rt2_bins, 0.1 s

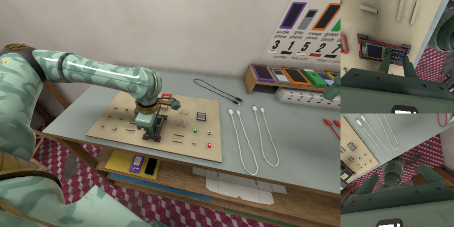R 471 -190 297, 0 0 -100, 0 -100 0, 110. L 394 232 37, 0 0 -100, -96 -27 0, 33. Base. Head 28 47. Camera 172 38 438, 60 32 -73, 47 -88 0

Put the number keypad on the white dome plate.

0 128 128 128 128 128 128 0 128 128 128 128 128 130 170 128 128 128 128 128
